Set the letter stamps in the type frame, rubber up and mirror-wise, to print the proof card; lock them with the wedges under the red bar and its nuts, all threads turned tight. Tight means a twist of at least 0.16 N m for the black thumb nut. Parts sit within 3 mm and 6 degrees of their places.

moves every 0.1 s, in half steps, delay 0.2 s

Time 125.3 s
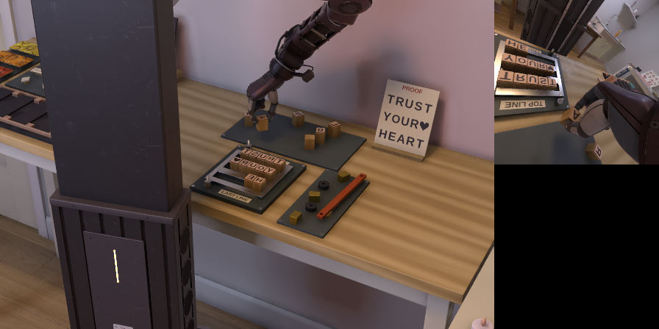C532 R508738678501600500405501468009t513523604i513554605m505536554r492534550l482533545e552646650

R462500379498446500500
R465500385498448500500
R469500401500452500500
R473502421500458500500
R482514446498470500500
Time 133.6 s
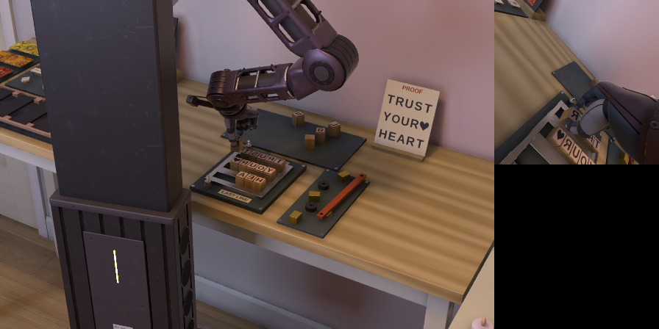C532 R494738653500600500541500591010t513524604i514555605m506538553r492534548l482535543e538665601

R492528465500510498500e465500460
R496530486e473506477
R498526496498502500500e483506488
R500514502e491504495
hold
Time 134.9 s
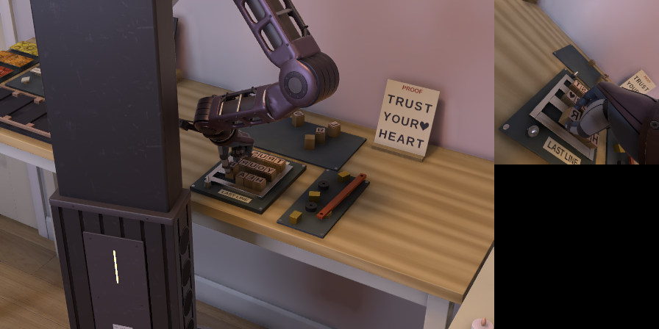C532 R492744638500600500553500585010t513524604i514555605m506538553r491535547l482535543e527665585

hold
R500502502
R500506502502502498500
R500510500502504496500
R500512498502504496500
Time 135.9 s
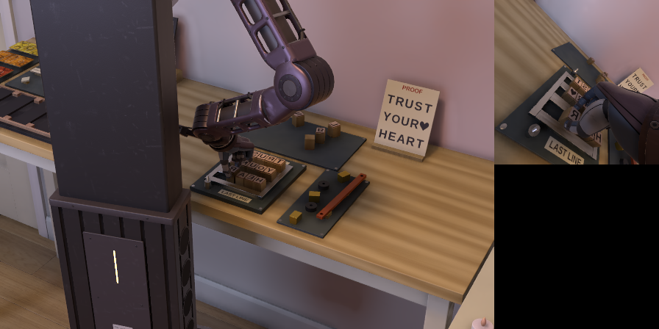C532 R492747638502600501555498584010t515524604i514555605m506538553r491536547l482535543e525666585

R502504500t501512497i501489497
R502504500t500504499i500496499
Rt500499500i500501500
Rt500497500i500503500
Rt500496500i500504500
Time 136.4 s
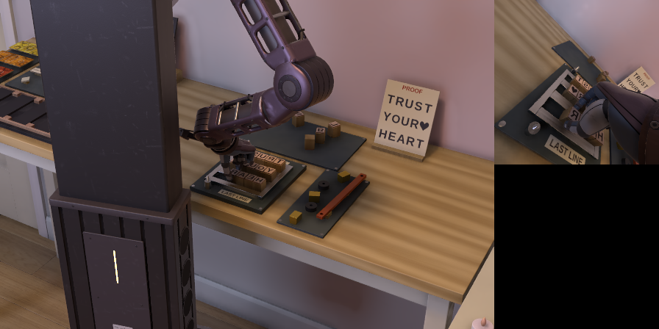C532 R493749638502600501554498584011t514523604i514555605m506538553r491536547l482535543e525666585

hold
Rm500499502r500500501l500500501
Rt499498500m500499505r500498505l500498504
R498490502t499499500i499501500r500499504l500499503
R498478504t499497500i499503500m500500505r500498504l501498505
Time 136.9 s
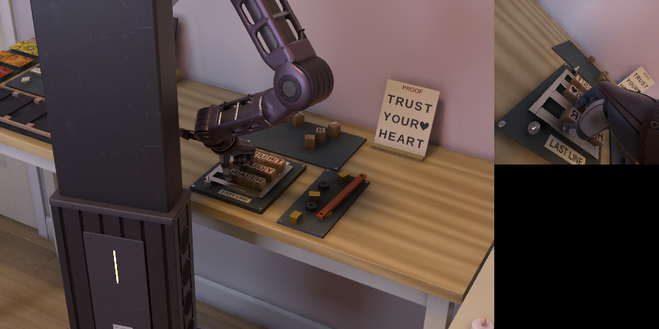C532 R493749638502600501554498584017t514519604i514560606m506538554r491536547l482535543e525666585

R505468508498498496500m500500505r500500504
R512464515495494494500t499498500
R528474531492488487500e513492505
R544488547488484479500m500500501r500500502l500500501e512504517
R562498563485480474500e509512525
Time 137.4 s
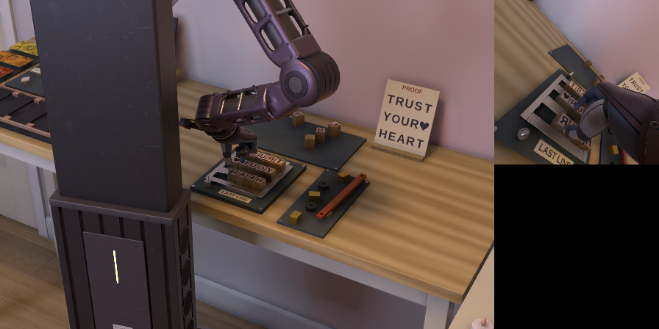C532 R495742640505600499552498585021t513516604i513563606m506537561r492534554l482533549e527664585

R575500578484476470500e518512538
R584500585484474468500
R586500585486474465500
R586504583488474465500
R581506579490474465500
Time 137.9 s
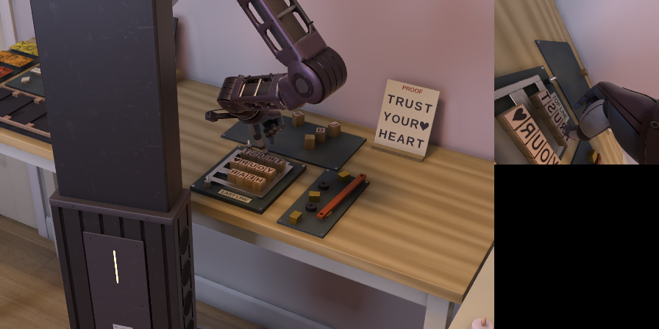C532 R515741658532594490533499594021t513516604i513563606m506537562r492534555l482533550e531667594

R570510569492476467500
R557514558495478470500
R539514540498484478500e504508534
R523510524498490486500
R511504511499496492500
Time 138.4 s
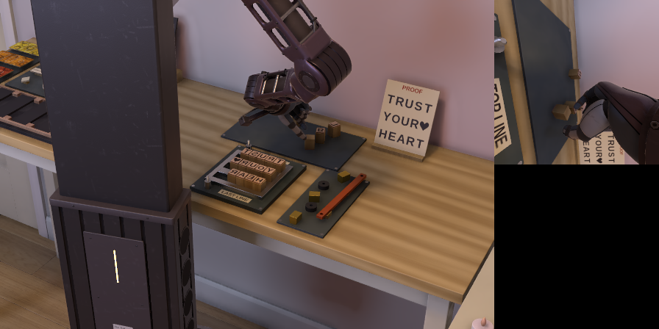C532 R535743676560579493511500599021t513516604i513563606m506537562r492534555l482533550e535669607

hold
R498500500500500500500
hold
hold
R498506500
R498514500
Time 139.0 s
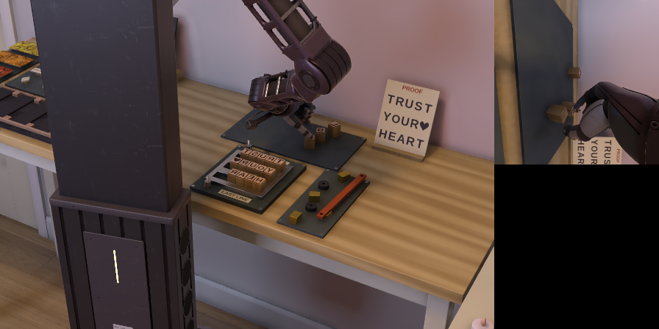C532 R537744678564576494509500600021t513516604i513563606m506537562r492534555l482533550e536670610

R498522502
R498526502
R498522500
R496514500
R498508500
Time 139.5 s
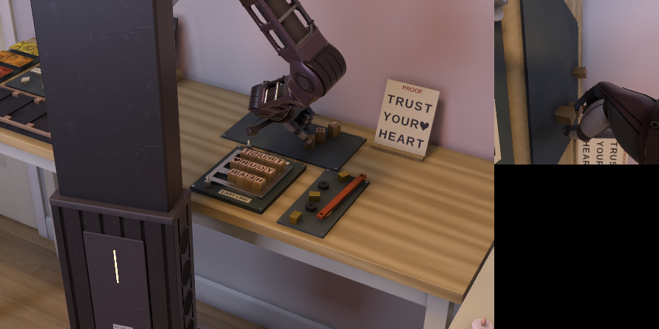C532 R538749678564576494509500600021t513516604i513563606m506537562r492534555l482533550e533672611

hold
hold
Rt500505500i500495500
Ri500494500
Rt500505500i500494500
Rt500504500i500494500
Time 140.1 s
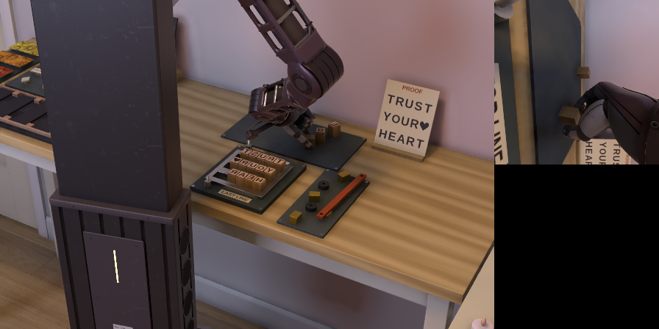C532 R537751678564577494509500600020t513517604i513562606m506537562r492534555l482533550e532673611

Rt500504500i500494500
Rt500504500i500494500
Rt500501500i500497499
Rt500507498i501492497m500500499r500500499l500500499
Rt501513496i502487495m500500497r500500497l501500498
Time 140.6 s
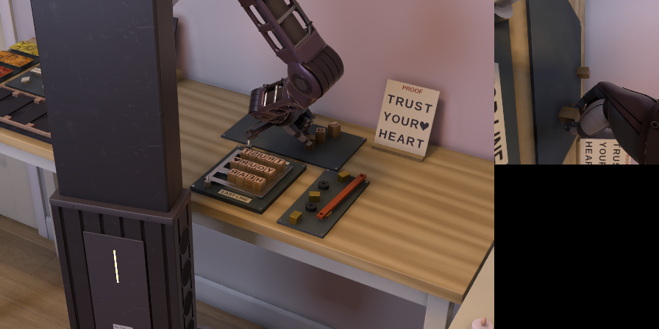C532 R537751678564576494509500600011t513523605i513554606m506537562r492534555l482533550e532673611

Rt501516495i502486495
Rm500500497l501500498
Ri502486495m500500497r500500498l501500498
Rr500500498
Rm500500497r500500498l500500498
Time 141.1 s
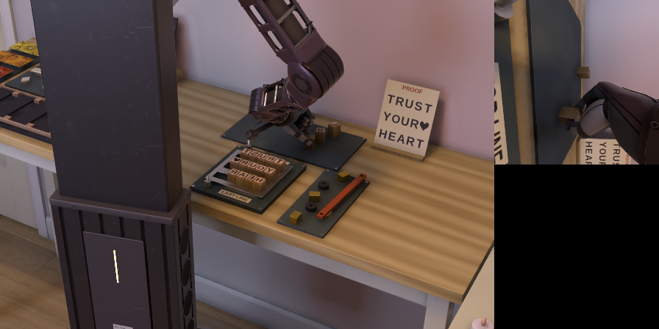C532 R537751678564576494509500600009t513524604i513552605m506537559r492534553l483533548e532673611

hold
R498498500m500500498r500500498l500500498
R498488502500500502500m500500498r500500498
R496478502500502504500
R494478505502504514500
R491480507503506526500t502515496m500501499r500501499l500501499
R489486509504510538500
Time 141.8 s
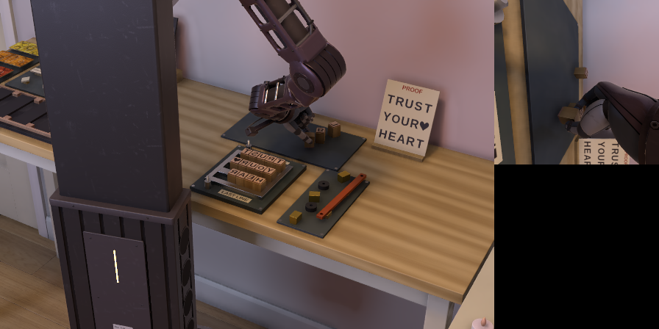C532 R537748678563578494509500600009t513524604i513552605m506537554r492533549l482533544e534672611

R485494514507514545500
R482496516510514549500
R480496516510514551500r500501499l500501499
R480498516512514553500
R482498516514514551500e518482502
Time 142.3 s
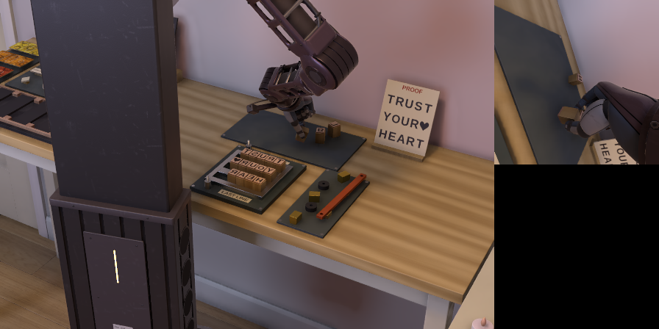C532 R533746681532595494519500598009t513524604i513552605m506538553r492534548l482534543e539667610

R479500514514514551500
R479500514514516551500
R479500512516516551500
R479500512520514548500
R479502512522514548500
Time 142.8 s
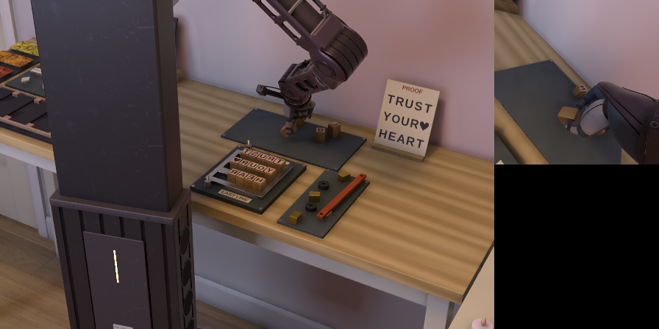C532 R526746685484599505532500595009t513524604i513552605m506538553r492535547l482535543e543663609

R479504512522514548500
R481504512521514546500
R481504510521514542500
R485512508518510534500
R489520505513508525500
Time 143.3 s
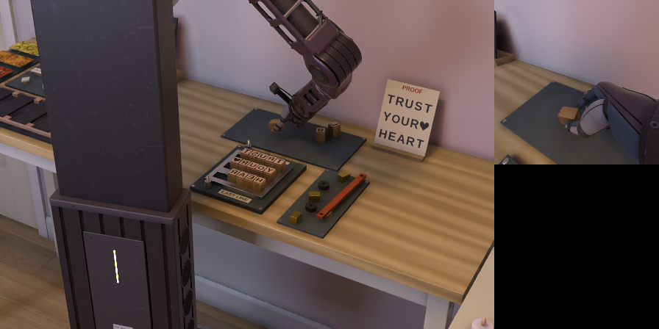C532 R520746689446579527545500590009t513524604i513552605m506538553r492535547l482535543e540666609

R492524503508504513500
R496524500
R498514500
R498504502
hold
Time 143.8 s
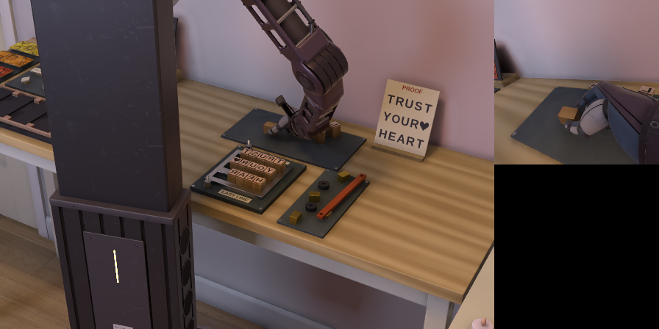C532 R518751690433564538550500587009t513524604i513552605m506538553r492535547l482535543e534672613

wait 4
R500500498
hold
hold
hold
R498502500
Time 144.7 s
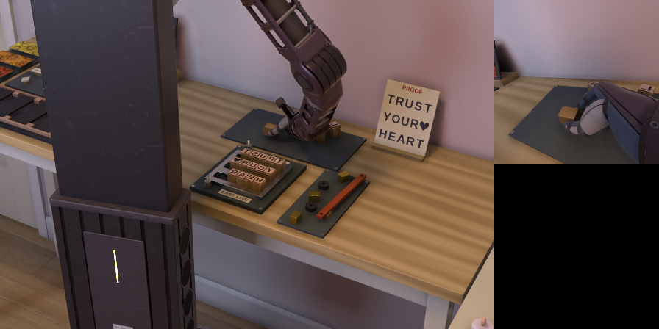C532 R518751690434564538550500587009t513524604i513552605m506538553r492535547l482535543e534672613

R498506500
R498508502
R498508502
R498506500t500509498i501492498
R498504500t500501500i500499500
Rt500498500i500502500
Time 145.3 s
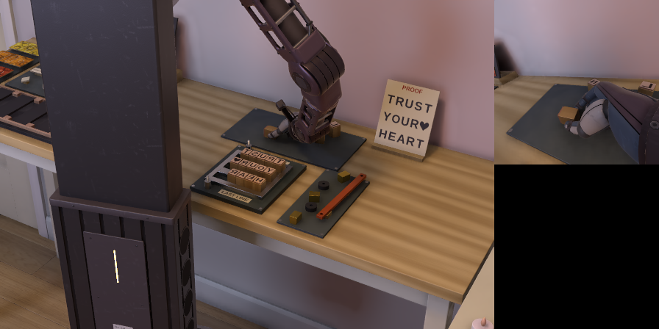C532 R518753690434564538550500587009t513524604i513552605m506538553r492535547l482535543e533673614

Rt500496500i500504500
Rt500492500i500508500m500500502r500500501l500500501
Ri500508500m500499504r500499503l500499503
Rt500496500m500500505l500498505
Ri500502500m499500505r500499506l500499503
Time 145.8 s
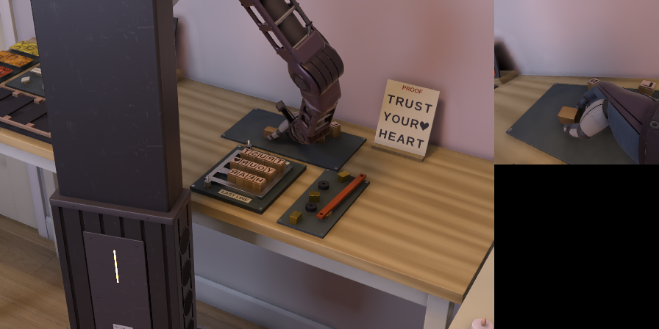C532 R518754690434564538550500587018t513518605i513559605m506538554r492535548l482535543e533673615

Rt500501500m499500504
Rm500499504l501500501
Rm500500502r500500502
Rm500500501l500500501
Rm500500501l500500501
Rl500500501
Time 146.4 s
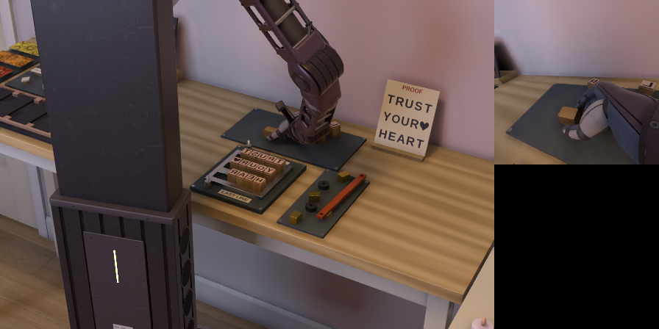C532 R518754690434564538550500587021t513516605i513563605m505537562r492534555l482533548e533673615

Rl500500502
R498498502500500498500
R496492502495500492500
R494490503490500481500
R492492503482500468500
R491494505477500458500
R487494506473500453500
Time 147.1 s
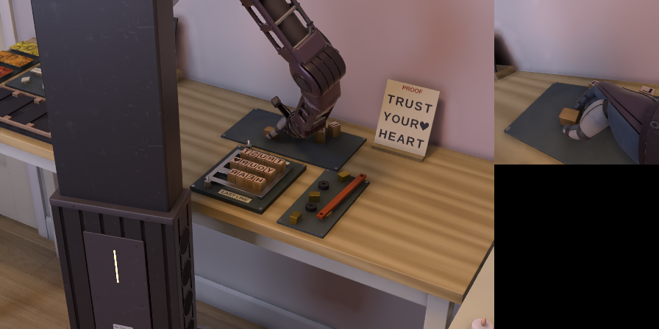C532 R517753691440573534550500587021t513516605i513563605m505537562r492534555l482533550e533673612

R487496506470500451500e471518489
R489498507470500449500e468520504
R489498507472500449500e466526516
R489498507472500449500
R487500508470500449500
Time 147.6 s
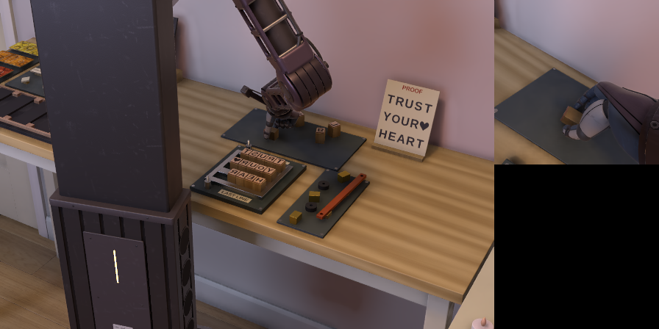C532 R516752691478597513550500587021t513516605i513563605m505537562r492534555l482533550e527676608

R487500508470502449500
R487502508470502449500
R487504508470500449500
R489506507470500451500e435524550
R489506507473500453500e422522543
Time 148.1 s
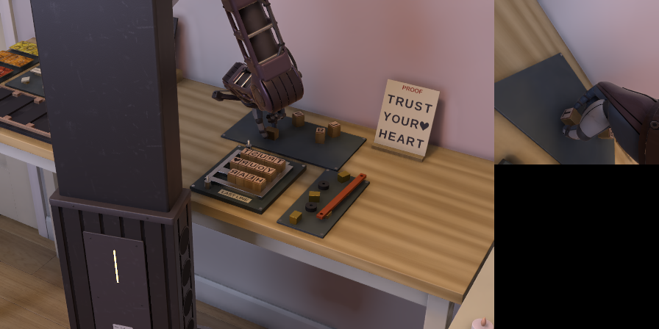C532 R514752692524596486550500587021t513516605i513563605m505537562r492534555l482533550e514684617

R491504505478500462500e429516534
R492504503485500474500e450508524
R496502500492500483500e472504515
hold
hold
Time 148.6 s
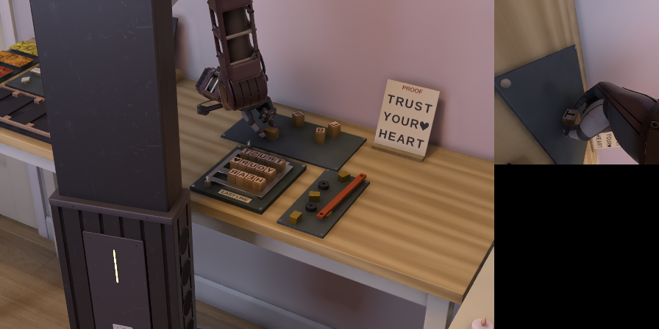C532 R513753693554578469550500587021t513516605i513563605m505537562r492534555l482533550e498689627

hold
R498502500t500505500i500495500
R498504498
Rt500505500i500495500
Rt500505500i500494500
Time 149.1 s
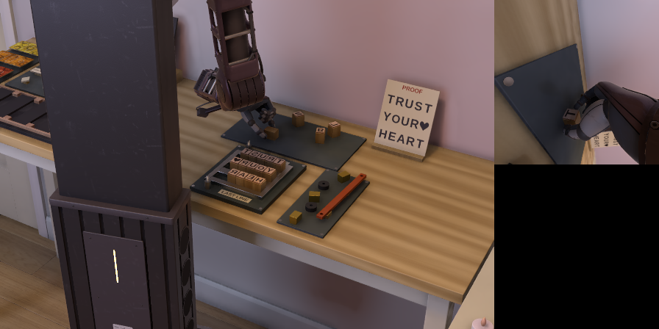C532 R513753693556577468550499587018t513518605i513561605m505537562r492534555l482533550e496689628

Rt500505500i500495500
R498500500498500500500i500494500
Rt500501499i500498499
Rt500506498i501492498m500500499
Rt501512496i502487496m500500497r500500498l500500498
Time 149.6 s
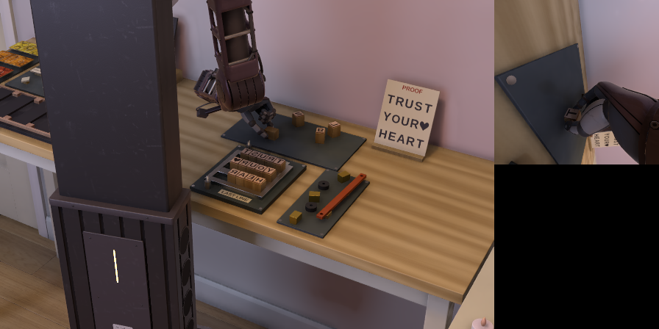C532 R513753693556577468550500587010t513523605i513555606m505537562r492534555l482533550e496689628

Rt501516495i502485495l501500498
R498496500m500500497r500500497
R498486500m500500497l501501498e491500491
R498476500502500502500r500500498l500500498e486502481
R498468500505500508500m500500497r500500498l500500498e497500472
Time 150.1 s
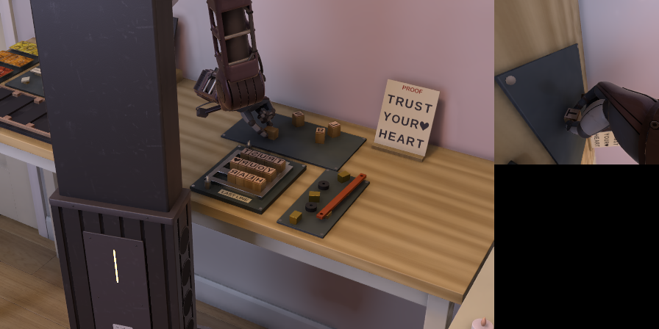C532 R513753693556577468550500587008t513524604i513553605m505537559r492534553l483533548e496689628

R500466500510500515500
R504476498515500528500m500500498r499500498l500500498
R506490497522500538500m500500498r499500498
R506496497527500545500
R506496495527500547500
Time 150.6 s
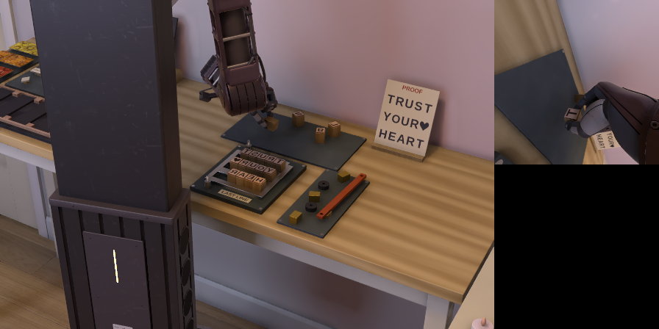C532 R513746693542587475550500587009t513524604i513553605m506537555r492534550l482534545e497689620

R506496495528500549500m500501498r500501499l500501499
R506498497528500549500
R506500497530500549500
R506502497530500549500
R506502495528500549500r500501499l500501499
